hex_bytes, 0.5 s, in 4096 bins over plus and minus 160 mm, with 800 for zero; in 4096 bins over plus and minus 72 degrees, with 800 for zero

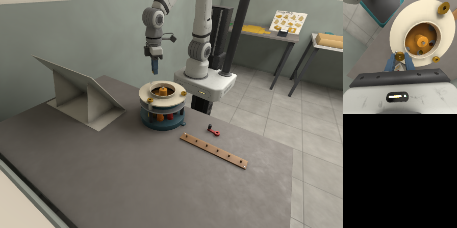R -65 350 762, 1 100 0, 32 0 -95, 25. Base. Camera 578, 3 63 77, 100 -5 0

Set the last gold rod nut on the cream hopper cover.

779774A258057FB7A0FFF800800800
